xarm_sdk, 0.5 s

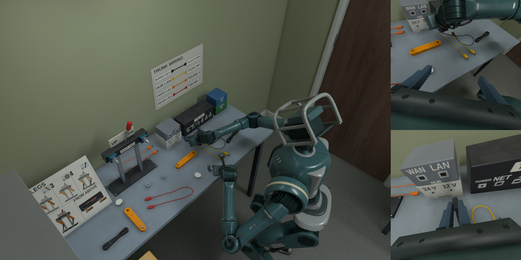R 677 -151 68, 77 -23 -59, -28 -96 0, 12. L 400 41 146, 40 -65 -64, -88 -46 -8, 110. Base. Camera 114 1048 1443, 28 -66 -70, -92 -38 -1
right.set_servo_cartesian([676.6, -150.5, 68.0, 179.6, -53.6, -16.2])
right.set_gripper_position(91)
left.set_servo_cartesian([399.8, 40.8, 145.9, -172.6, -49.6, -68.1])
left.set_gripper_position(850)
base.move(0.0, 0.0, 0.0)

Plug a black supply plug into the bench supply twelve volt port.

right.set_servo_cartesian([694.9, -139.4, 51.1, 180.0, -53.5, -23.2])
right.set_gripper_position(1)
left.set_servo_cartesian([399.7, 40.9, 145.8, -172.6, -49.6, -68.1])
base.move(0.0, 0.1, 0.0)
